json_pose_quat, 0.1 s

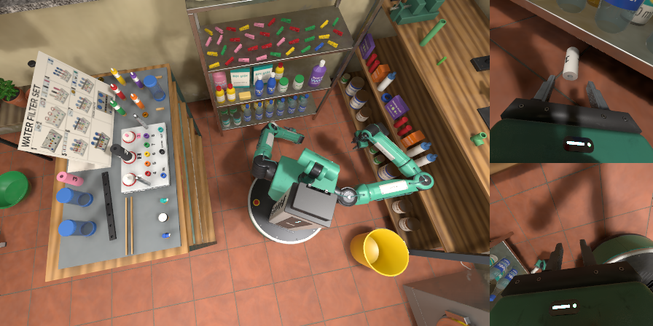R 485 -288 455, 0 0 -100, -90 -43 0, 35. L 643 210 56, 41 77 -49, 88 -47 0, 64. Base. Camera -315 190 1836, 29 12 -95, 35 -94 -1
{"right": {"position": [0.485, -0.288, 0.455], "rotation": [0.000, -0.846, 0.532, -0.001], "gripper": 0.035}, "left": {"position": [0.643, 0.210, 0.056], "rotation": [0.261, -0.742, -0.444, -0.431], "gripper": 0.064}, "base": [0.000, 0.000, 0.000]}

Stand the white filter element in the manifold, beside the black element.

{"left": {"position": [0.651, 0.227, 0.044]}}
